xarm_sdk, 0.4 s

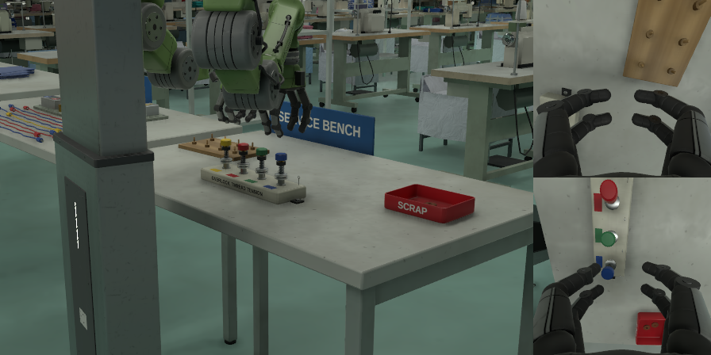R 340 63 977, 0 1 -100, 96 27 0, 58, tips 18 -37 147, 18 36 147, -18 36 147, -18 -37 147. L 391 394 929, 0 0 -100, 91 41 0, 28, tips 19 22 130, 18 -22 131, -18 -22 131, -18 22 130. Base. Camera -567 -1415 1313, 49 84 -25, 86 -50 0
right.set_servo_cartesian([340.4, 63.4, 977.1, -179.8, -0.4, 105.5])
right.set_gripper_position(389)
right.move_thumb(18.5, -37.3, 146.8)
right.move_index(18.4, 36.4, 146.6)
right.move_middle(-18.4, 36.4, 146.6)
right.move_ring(-18.4, -36.7, 146.8)
left.set_servo_cartesian([390.9, 394.4, 929.5, -179.8, -0.1, 114.2])
left.set_gripper_position(191)
left.move_thumb(18.5, 22.3, 130.5)
left.move_index(18.4, -22.1, 130.9)
left.move_middle(-18.4, -21.5, 130.6)
left.move_ring(-18.4, 21.8, 130.3)
base.move(0.0, 0.0, 0.0)

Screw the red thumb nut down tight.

right.set_servo_cartesian([359.0, 22.2, 981.1, -180.0, 0.0, 105.5])
right.set_gripper_position(406)
right.move_thumb(18.5, -38.4, 146.7)
right.move_index(18.4, 38.0, 146.5)
right.move_middle(-18.4, 38.0, 146.6)
right.move_ring(-18.4, -38.4, 146.8)
left.set_servo_cartesian([390.8, 394.7, 929.5, -179.8, -0.1, 114.2])
left.set_gripper_position(195)
left.move_thumb(18.5, 22.2, 130.5)
left.move_index(18.4, -21.6, 130.8)
left.move_middle(-18.4, -21.6, 130.7)
left.move_ring(-18.4, 21.8, 130.1)
base.move(0.1, 0.0, 0.0)
